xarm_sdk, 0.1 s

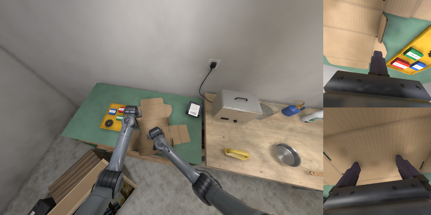R 484 -5 17, 21 0 -98, 1 100 0, 94. L 640 123 105, 31 0 -95, 1 100 0, 0. Base. Camera 228 -10 875, 51 -8 -85, -15 -99 0
right.set_servo_cartesian([484.0, -5.0, 17.3, 179.9, 12.1, 179.2])
right.set_gripper_position(850)
left.set_servo_cartesian([639.7, 122.6, 104.9, 179.8, 18.2, 179.4])
left.set_gripper_position(0)
base.move(0.0, 0.0, 0.0)

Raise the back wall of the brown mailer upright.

right.set_servo_cartesian([478.9, -5.3, 4.7, 179.2, 11.8, 179.1])
left.set_servo_cartesian([643.8, 123.0, 70.9, 179.8, 18.2, 178.9])
